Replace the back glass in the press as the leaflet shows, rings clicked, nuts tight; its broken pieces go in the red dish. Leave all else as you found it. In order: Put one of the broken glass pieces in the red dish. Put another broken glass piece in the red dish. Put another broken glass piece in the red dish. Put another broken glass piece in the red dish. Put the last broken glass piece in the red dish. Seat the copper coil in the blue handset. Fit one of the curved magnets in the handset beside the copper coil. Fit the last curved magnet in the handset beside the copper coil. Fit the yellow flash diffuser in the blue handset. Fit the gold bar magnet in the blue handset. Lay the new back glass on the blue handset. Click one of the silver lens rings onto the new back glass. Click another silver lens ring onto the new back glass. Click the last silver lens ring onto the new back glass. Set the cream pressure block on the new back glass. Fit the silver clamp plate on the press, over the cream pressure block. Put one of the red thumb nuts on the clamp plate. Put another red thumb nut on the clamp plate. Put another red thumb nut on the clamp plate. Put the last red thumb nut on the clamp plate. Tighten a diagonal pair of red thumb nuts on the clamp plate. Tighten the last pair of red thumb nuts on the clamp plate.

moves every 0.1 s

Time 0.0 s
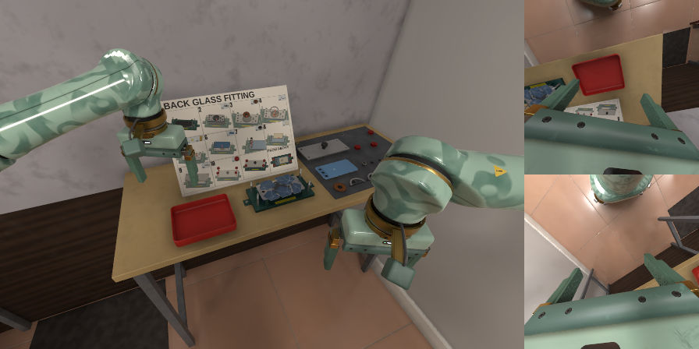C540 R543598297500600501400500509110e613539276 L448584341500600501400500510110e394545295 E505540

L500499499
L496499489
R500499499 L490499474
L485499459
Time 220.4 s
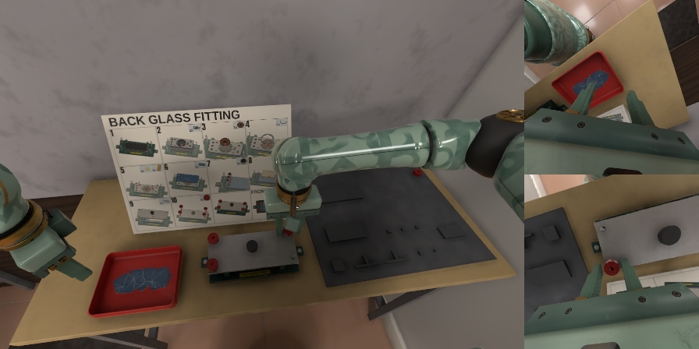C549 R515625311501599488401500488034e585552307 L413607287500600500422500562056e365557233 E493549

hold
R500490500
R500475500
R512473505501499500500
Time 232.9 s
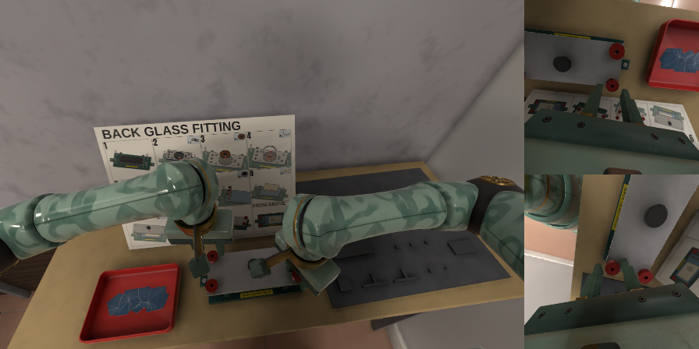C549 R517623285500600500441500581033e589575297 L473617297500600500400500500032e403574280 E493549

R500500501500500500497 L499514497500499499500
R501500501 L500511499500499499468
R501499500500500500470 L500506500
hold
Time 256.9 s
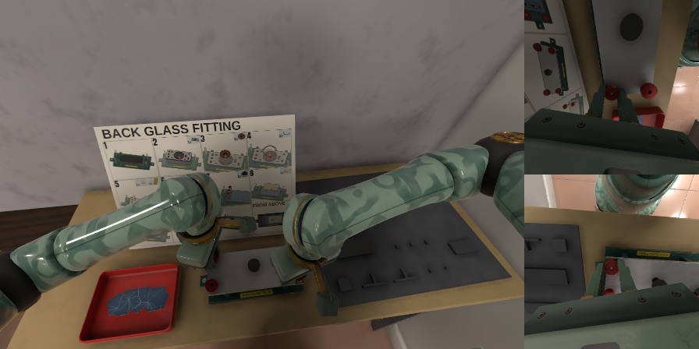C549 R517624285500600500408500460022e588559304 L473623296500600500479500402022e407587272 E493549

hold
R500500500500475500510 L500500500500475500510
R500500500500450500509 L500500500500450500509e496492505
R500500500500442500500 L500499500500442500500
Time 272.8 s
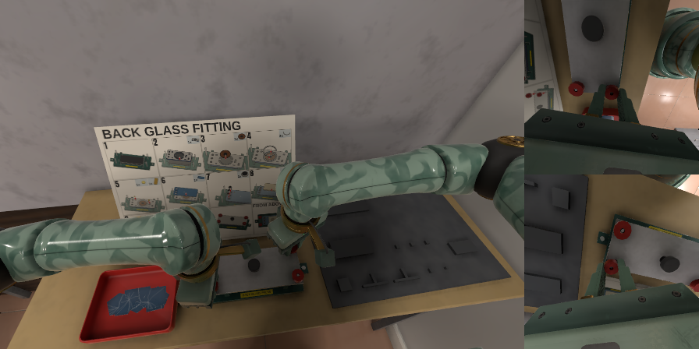C549 R515624300499600500418500443022e589560304 L474622282499600500497500400022e403579277 E493549

R501501500499533499500 L500501500500533499500
R501501500500511499500 L501501500500511499500
hold
hold
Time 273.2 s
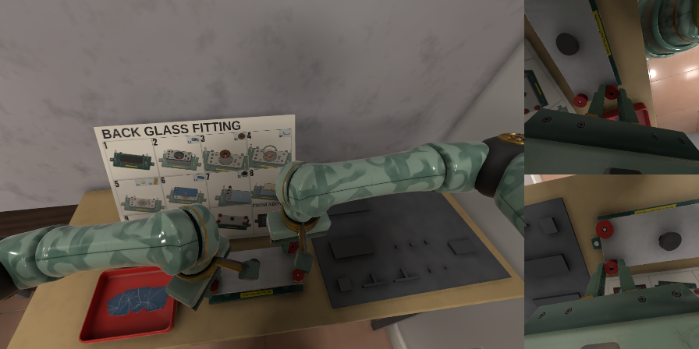C549 R516623300500600500402500480022e589560304 L474622281500600500457500410022e404581275 E493549

R501501500500475500510 L500501500500475500510
R501501500500450500509 L500501500499450500509
R501500499500442500500 L501501500499443500500e497492504
R500499499500442500500 L500500499500443500500
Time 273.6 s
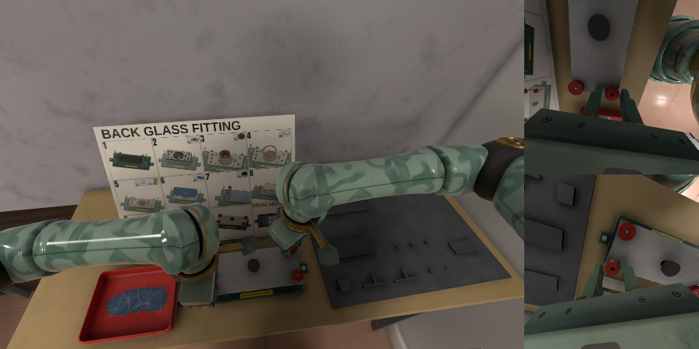C549 R516624300500600500430500428031e589561303 L474623281500600499515500401031e403578277 E493549

R500500499500442500500 L500499499500442501500
R500500500500442500500e500509497 L500499500500442501500e499491505
R500500500500442501500 L500499500500441500500
R500500499500442501500 L500499499500442500500
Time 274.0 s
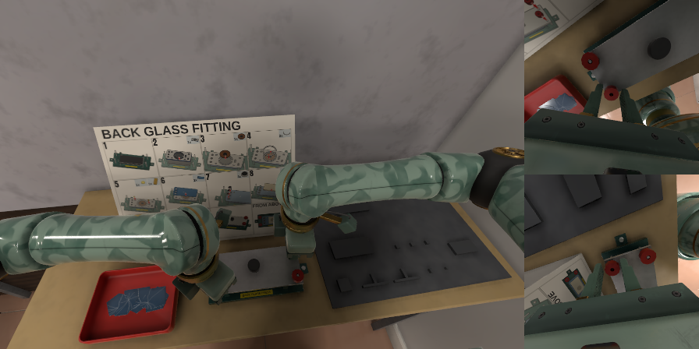C549 R516624300500600500512500401031e589565302 L474623281500600500587500450031e402574279 E493549

R500500499500442500500 L500500500500442501500
R500499500500442500500 L500500500499442501500e500493504
R500499500500442501500 L500500500499442500500
R500500499500442501500e500511495 L500499500500442501500
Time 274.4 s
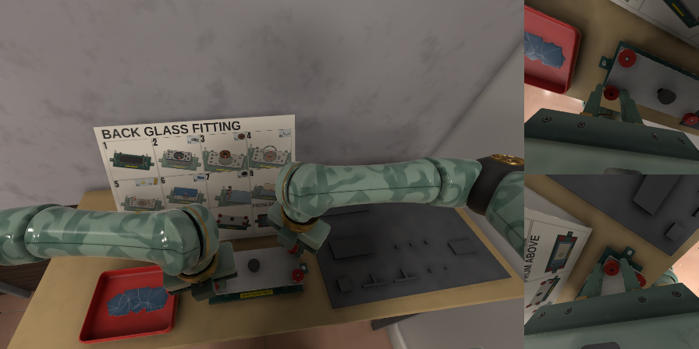C549 R516624300500600499585500447031e589567301 L474623281500600500593500537031e402570281 E493549

R500500500500442500500 L500499499500442501500
R500500500500442500500 L500500499499442500500
R500500499500442501500 L500500500499442500500e500494502
R500500499500442501500 L500499500500442501500
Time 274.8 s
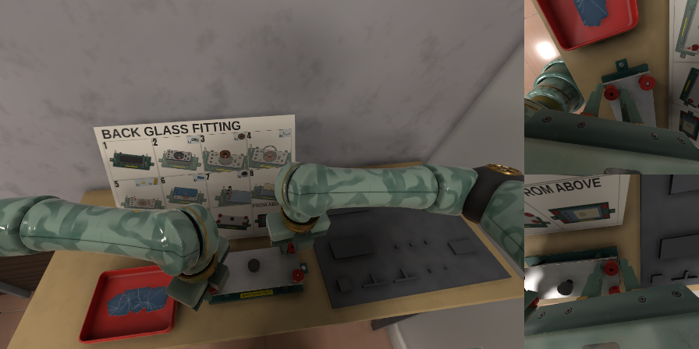C549 R516624300500600499594500533031e589571299 L474623281501600500530500596031e402566283 E493549

R500500500500442501500 L500499499499442501500
R500500500500442501500e499511495 L500500499499442500500e500494503
R500500499500442500500 L500500500500442501500
R500500499500442500500 L500499500500442501500
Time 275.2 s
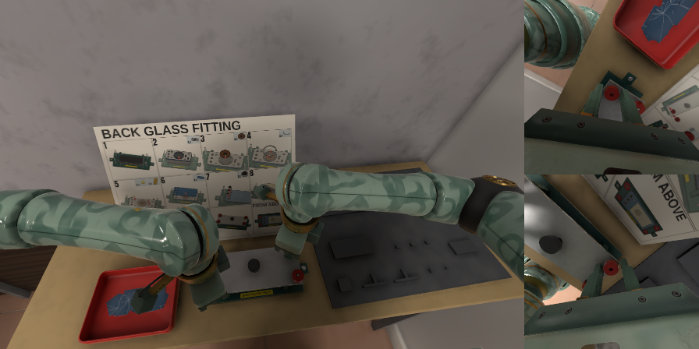C549 R516624300500600500543500590031e588575297 L474623281500600500453500588031e402562285 E493549

R500499500500442501500 L500499499499443500500e500495501
R500499500500446501469 L500500499499447500469
R500500499500468500500 L500500500500467500500
R500500500500489500500
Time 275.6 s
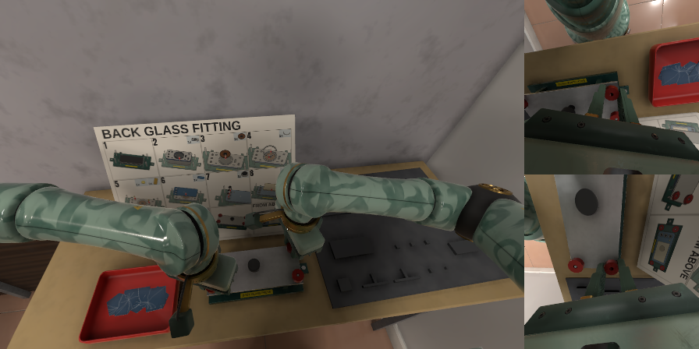C549 R516624300500600500461500592023e588578296 L474622281500600500403500524023e402560286 E493549

hold
R500500500500505500500 L500500500500504500500
R500500500500525500500e500499500 L500500500500525500500
R500500500500547499500 L500500500500547500500
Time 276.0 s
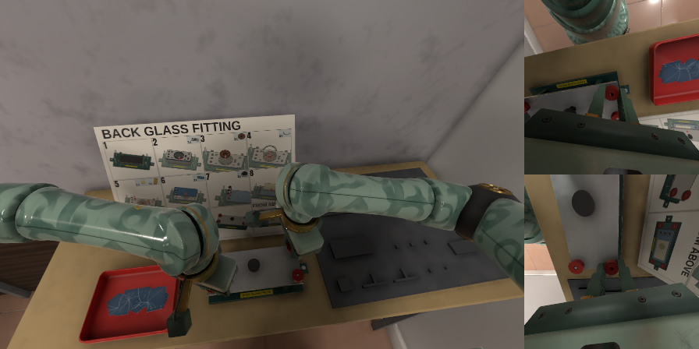C549 R516624300500600500476500597022e588578296 L474623281500600500408500539022e402561285 E493549

R500500500500556499500 L500500500501556499500e499509496
R500500500500558499500 L501500500501557499500
R500500500500558499500e501493504 L501500500500558499500
R500500500500558499500 L501500500500558499500
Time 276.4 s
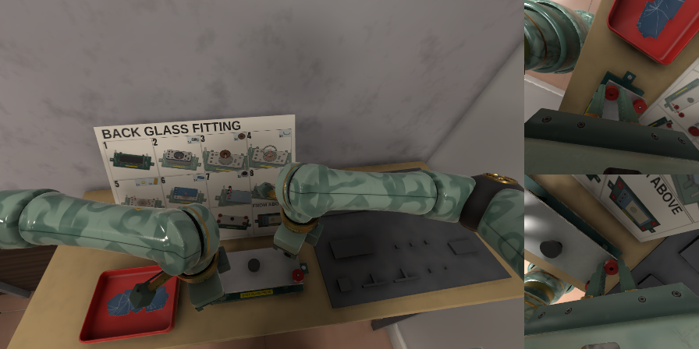C549 R516624300500600499550500587022e589574298 L474623281500600500461500592022e402564284 E493549

R500500501501557499500 L501500500501557499500e499510495
R500500501501559499500 L501500500500558499500
R500500501501559499500e500493503 L501500500500559499500
R501500501501557499500 L501500499500558498500
